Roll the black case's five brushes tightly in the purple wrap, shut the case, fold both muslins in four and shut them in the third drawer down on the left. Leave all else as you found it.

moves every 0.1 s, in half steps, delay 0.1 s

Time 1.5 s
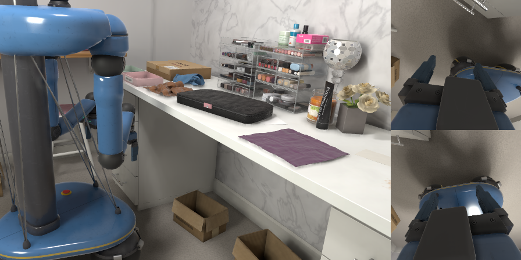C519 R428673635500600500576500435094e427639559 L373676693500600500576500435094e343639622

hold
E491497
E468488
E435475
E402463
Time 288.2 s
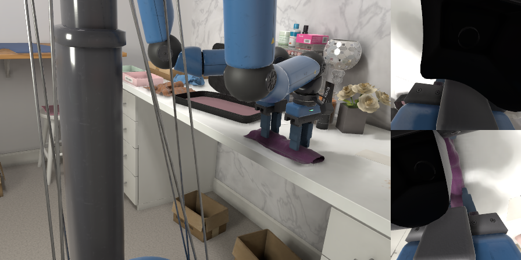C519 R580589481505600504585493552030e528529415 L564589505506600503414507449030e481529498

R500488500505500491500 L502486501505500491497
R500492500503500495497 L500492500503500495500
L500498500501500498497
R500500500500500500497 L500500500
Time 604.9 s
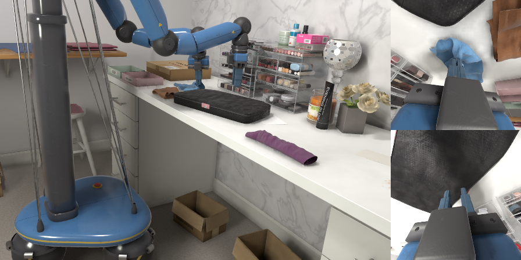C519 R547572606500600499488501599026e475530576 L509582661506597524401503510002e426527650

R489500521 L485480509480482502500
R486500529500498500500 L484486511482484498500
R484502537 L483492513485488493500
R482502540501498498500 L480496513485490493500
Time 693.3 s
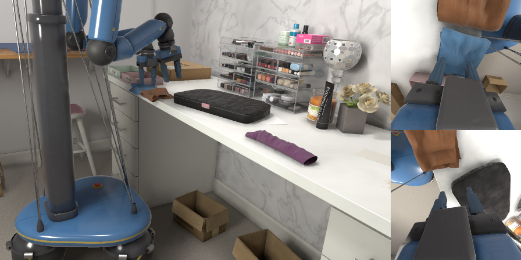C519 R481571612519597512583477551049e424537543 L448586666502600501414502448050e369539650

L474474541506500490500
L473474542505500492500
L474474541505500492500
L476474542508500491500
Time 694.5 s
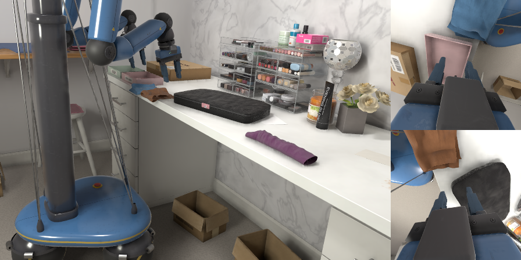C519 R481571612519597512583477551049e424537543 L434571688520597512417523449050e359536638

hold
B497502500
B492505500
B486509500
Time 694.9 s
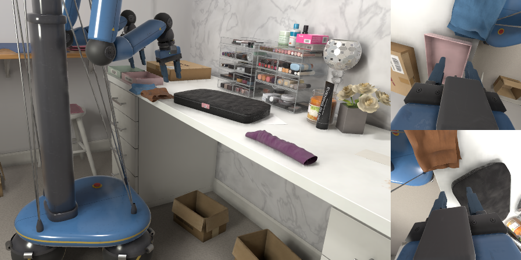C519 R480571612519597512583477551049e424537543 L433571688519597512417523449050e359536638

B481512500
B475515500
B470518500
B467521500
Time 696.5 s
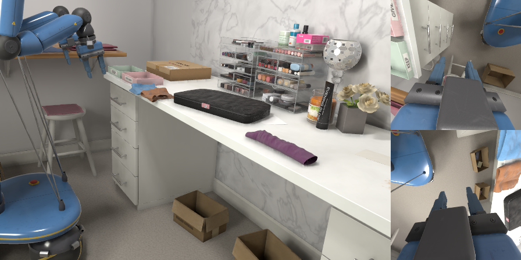C519 R399571611519597512583477551049e346537543 L352571688520597512417523450050e280536638

B463523500
B467521500
B472518500
B477515500
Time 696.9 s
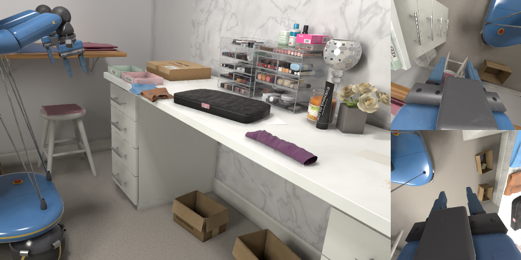C519 R380571611519597512583477551049e326537543 L333570688520597512417523450050e261536638

B482511500
B487508500
B492505500
hold
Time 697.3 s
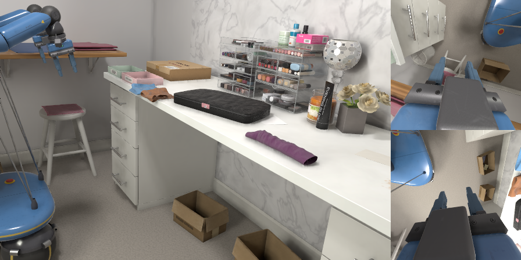C519 R372571611519597512583477551049e316537543 L325570688520597512417523450050e251536638

hold
hold
hold
hold
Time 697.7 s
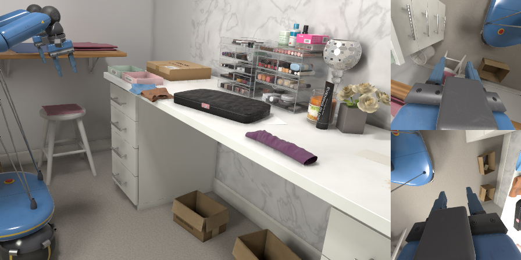C519 R372571611519597512583477551049e315537543 L325571688520597512417523450050e250536638

hold
hold
R500504500 L500504500
R500510500e500510500 L500510500e500510500
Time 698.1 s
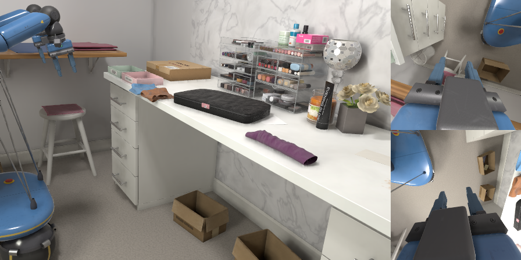C519 R372571611519597512583477551049e315537543 L325571688520597512417523450050e250536638

R500518500e500520500 L500518500e500520500
R500522500e502526501 L500522500e502528501
R500528500e502530501 L500528500e502530501
R500534500e500536500 L500534500e500536500
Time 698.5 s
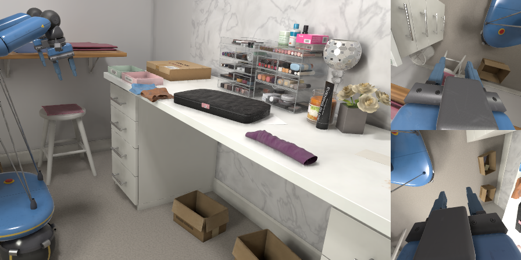C519 R372575611519597512583477551049e315540543 L325575688520597512417523450050e250539638

R500540500e500540500 L500540500e500540500
R500546500e498542499 L500546500e498542499
R500550500e498540499 L500550500e498540499
R500546500e498540499 L500546500e498540499
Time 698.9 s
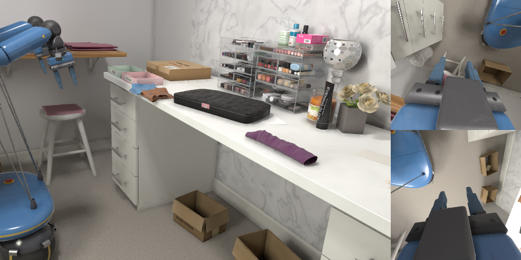C519 R372585612519597512583477551049e315549543 L325585688520597512417523450050e250548637

R500544500e498540499 L500544500e498540499
R500540500e500540500 L500540500e500540500
R500538500e500540500 L500538500e500540500
R500538500e500540500 L500538500e500540500
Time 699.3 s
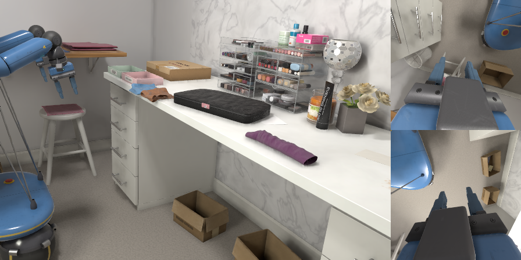C519 R372595611519597512583477551049e315558542 L325595688520597512417523450050e249557637

R500538500e500540500 L500536500e500540500
R500538500e500540500 L500538500e500540500
R500538500e500540500 L500538500e500540500
R500540500e500540500 L500540500e500540500
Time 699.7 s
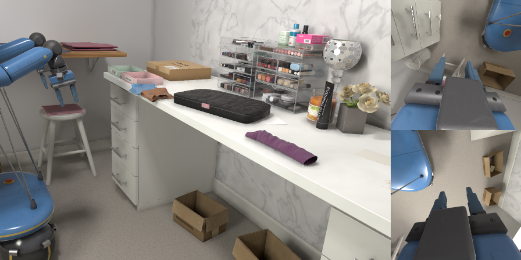C519 R372604611519597512583477551049e315567542 L325604688520597512417523450050e249566637

R500538500e500540500 L500540500e500540500
R500538500e500540500 L500538500e500540500
R500540500e500540500 L500540500e500540500
R500540500e500540500 L500540500e500540500
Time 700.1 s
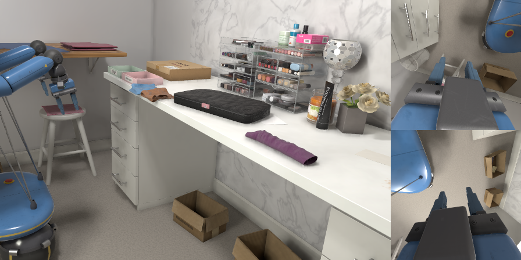C519 R372613612519597512583477551049e315576542 L325612688520597512417523450050e249575637

R500538500e500540500 L498538499e500540500
R500538500e500540500 L500538500e500540500
R500538500e500540500 L500538500e500540500
R500542500e500540500 L500542500e500540500
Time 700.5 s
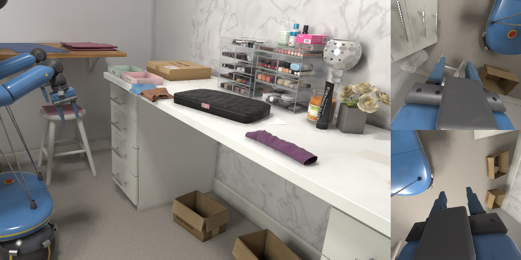C519 R372622612519597512583477551049e315585542 L325621688520597512417523450050e249584637

R500540500e500540500 L500540500e500540500
R500538500e500540500 L500538500e500540500
R500538500e500540500 L500536500e500540500
R500540500e500540500 L500540500e500540500
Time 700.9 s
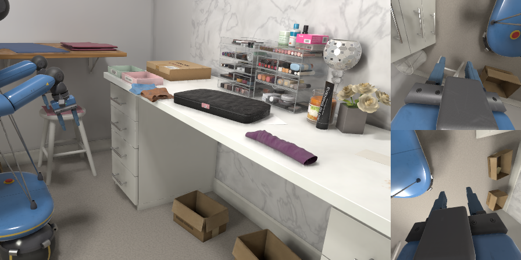C519 R372631612519597512583477551049e315594542 L325630688520597512417523450050e249593637

R500540500e500540500 L500540500e500540500
R500540500e500540500 L500540500e500540500
R500538500e500540500 L500538500e500540500
R500538500e500540500 L500540500e500540500
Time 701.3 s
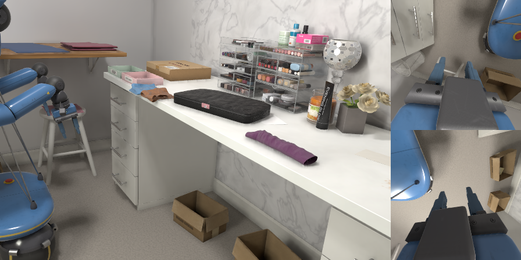C519 R372640612519597512583477551049e315602542 L325639688520597512417523450050e249601637

R500540500e500540500 L500540500e500540500
R500540500e500540500 L500540500e500540500
R500538500e500540500 L500538500e500540500
R500540500e500540500 L500540500e500540500
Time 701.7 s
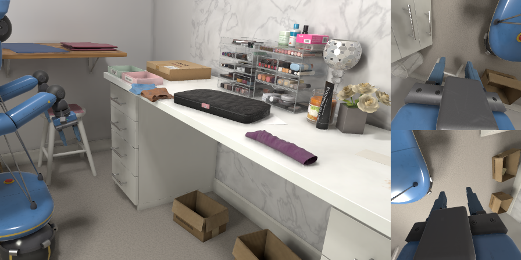C519 R372649612519597512583477551049e315611542 L325648688520597512417523450050e249610637

R500538500e500540500 L500538500e500540500
R498538499e500540500 L500536500e500540500
R500538500e500540500 L500538500e500540500
R500540500e500540500 L500542500e498540499
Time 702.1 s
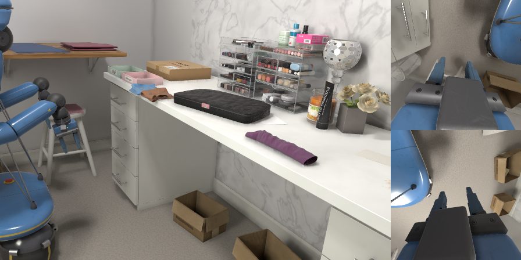C519 R372657611519597512583477551049e315620542 L325657688520597512417523450050e249619637

R500540500e500540500 L500540500e500540500
R500540500e500540500 L500538500e500540500
R500534500e500540500 L500534500e500540500
R500528500e501540503 L500528500e502540501
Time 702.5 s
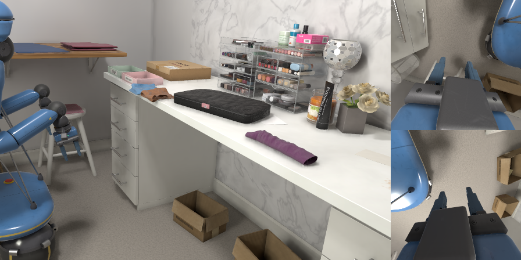C519 R372666612519597512583477551049e315629542 L325666688520597512417523450050e249628637

R500522500e501532503 L500522500e502532501
R500516500e502520501 L500516500e502520501
R500508500e500510500 L500508500e500510500
L500504500
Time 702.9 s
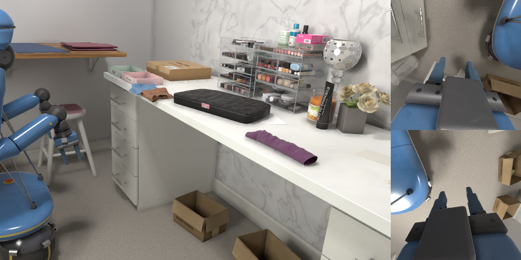C519 R372671612519597512583477551049e315636543 L325670688520597512417523450050e250635638

hold
hold
L531510515504500493490
L560520528508500486500
L571522533510500485500
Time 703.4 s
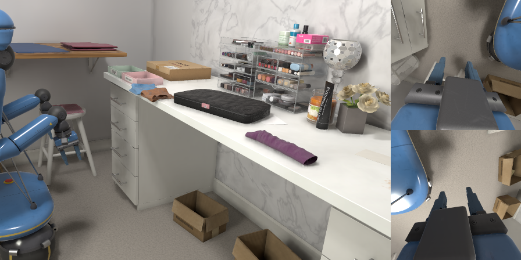C519 R372671611519597512583477551049e315637543 L327671690522597513417526450050e251636639

L573520534510500485500
L570520535511500483500
L569522534509500482500
L571522533509500482500
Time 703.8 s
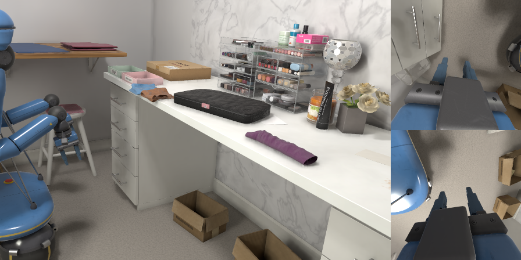C519 R372671611519597512583477551049e315637543 L343676697533592520421539452040e258638644

L571520533511500483500
L569520534511500483500
L570520535511500483500
L570518535510500485500
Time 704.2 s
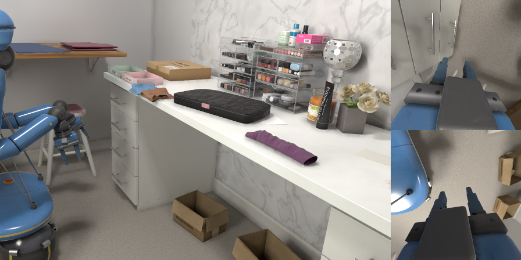C519 R372671611519597512583477551049e315637543 L359681705544586527427551456040e265639648

L570518535510500485500
L569520534511500483500
L567522532508500484500
L554528527506500487500
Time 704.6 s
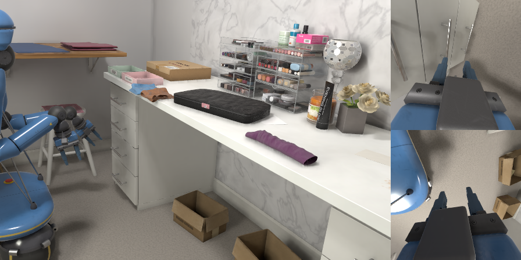C519 R372671611519597512583477551049e315637543 L375685712554578533433563460040e273639654

L540534523504500493500
L532538520503500495500
L532538520
L532540520502500497500
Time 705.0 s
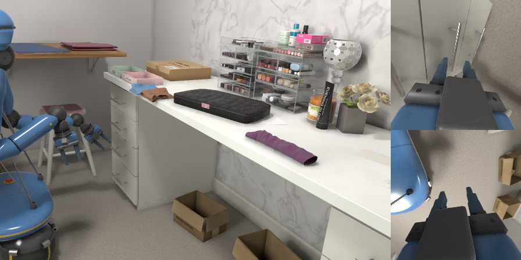C519 R372671611519597512583477551049e315637543 L385692718559573535438569462040e281639658

L531536519502500497500
L517522511
L505506503501500498500
hold
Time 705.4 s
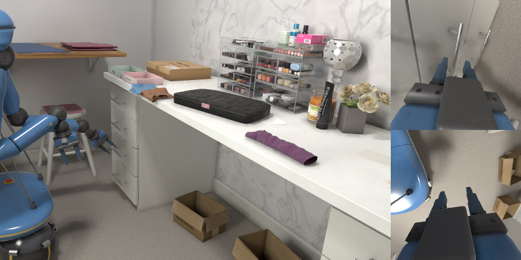C519 R372671612519597512583477551049e315637543 L391700721560571536439570463040e288637662

hold
L514516508500498500496
L529532518
L534538521
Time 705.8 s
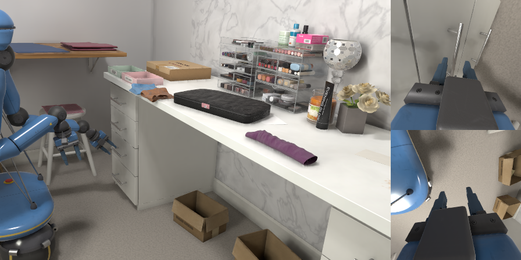C519 R372671611519597512583477551049e315637543 L392701722561571537440571463040e290637663

L531536519502500501500
L517520511
hold
hold
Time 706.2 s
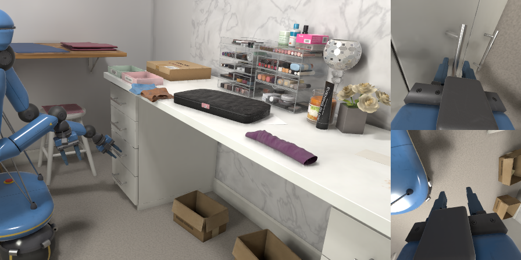C519 R372671612519597512583477551049e315637543 L399708726560571537440571463036e300633668

hold
L500500500
hold
hold
hold
hold
L500500500500500500464
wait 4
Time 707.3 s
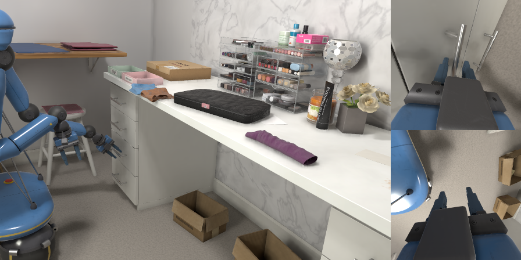C519 R372671611519597512583477551049e315637543 L399708726560571537440571463035e300633668

hold
hold
hold
hold
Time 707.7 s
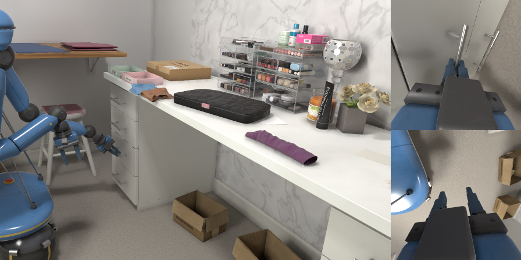C519 R372671611519597512583477551049e315637543 L399708726560570538440571463012e300633669

hold
R500500500 L495502497
L492502495
L486502492
L485502490
L481502488
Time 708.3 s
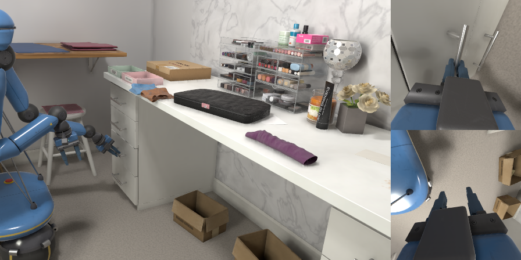C519 R372671612519597512583477551049e315637543 L398708726561570538441571463012e299634668

L478502486
L476502485
L480502487
L481502488
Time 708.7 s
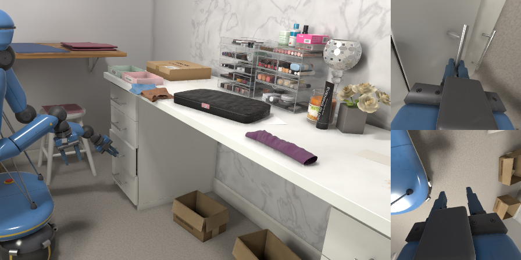C519 R372671612519597512583477551049e315637543 L396708724561570538441571463012e297635667

L483502489
L488502493
hold
hold
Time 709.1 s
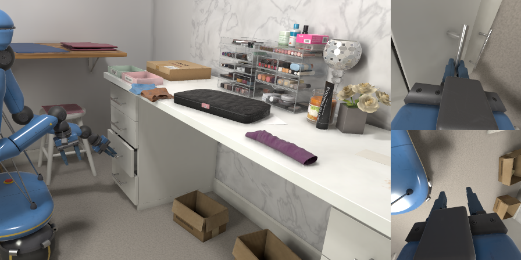C519 R372671611519597512583477551049e315637543 L394708723560570538440571463012e294636665

L494502499
L487502494
L479502489
L471502482
L468502480
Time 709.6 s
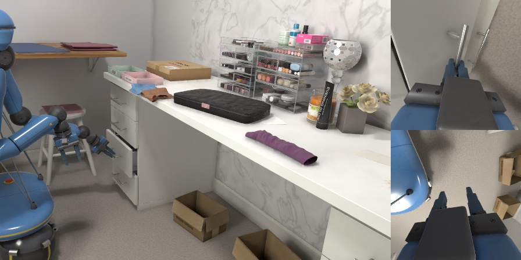C519 R372671611519597512583477551049e315637543 L391708721560570537440571463012e292636664

L465502480
L467502482
L467502482
L467502482
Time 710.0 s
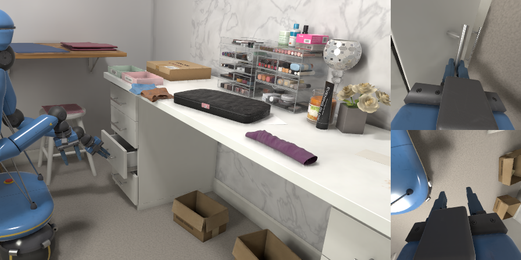C519 R372671611519597512583477551049e315637543 L384708717560570537440571463012e284638659

L465502480
L465502480
L465502480
L465502480
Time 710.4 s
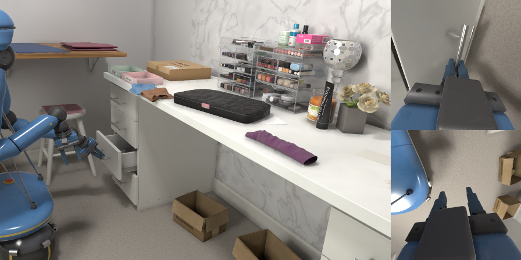C519 R372671611519597512583477551049e315637543 L378708713560570537440571463012e277639655

L464502482
L466502483
L466502483
L464502482
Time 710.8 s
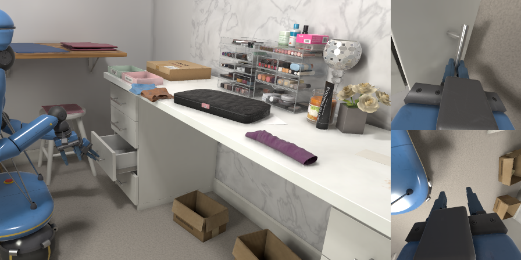C519 R372671611519597512583477551049e315637543 L371708709560570537440571463012e270639652

L462502481
L464502482
L464502482
L464502482501500503500
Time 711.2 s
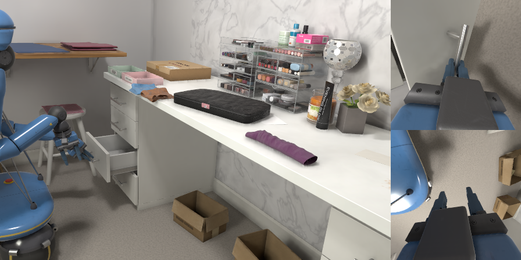C519 R372671611519597512583477551049e315637543 L364708704561570537440571463012e263639648

L464502482
L464502482501498503500
L464502482
L464502482502498501500
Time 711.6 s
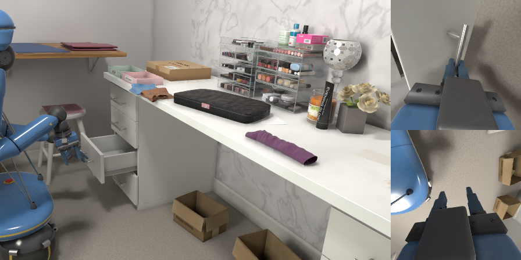C519 R372671612519597512583477551049e315637543 L357708700560571537440571462012e256638645

L464502482
L464502482
L469502485
L476502490
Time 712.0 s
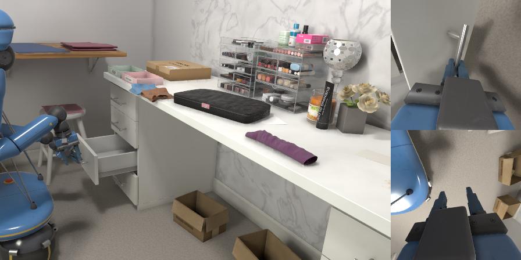C519 R372671612519597512583477551049e315637543 L351708696560570538441571462012e250636642

L484502495
hold
hold
L493502500
L489502498
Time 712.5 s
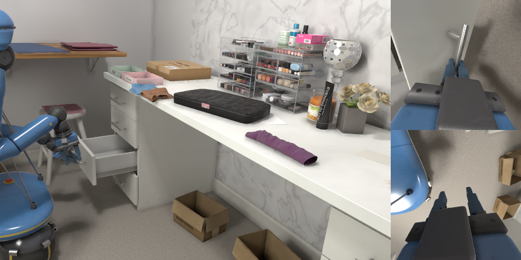C519 R372671611519597512583477551049e315637543 L349708695560570538441571462012e247635641

L487502494
L485502493
L484502492
L484502492
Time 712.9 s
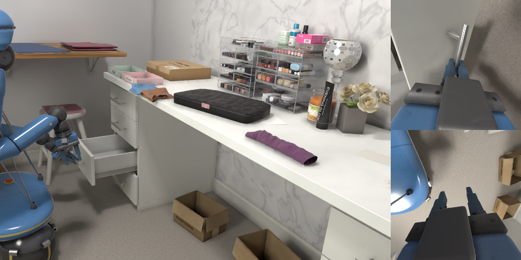C519 R372671612519597512583477551049e315637543 L347708694560570538441571462012e246635641

L485502493
L487502494
L485502493
L484502492
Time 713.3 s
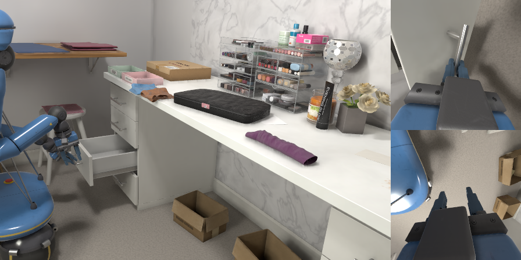C519 R372671612519597512583477551049e315637543 L345708692560570539441571462012e244634640

L484502492
L485502493
L485502493
L485502493
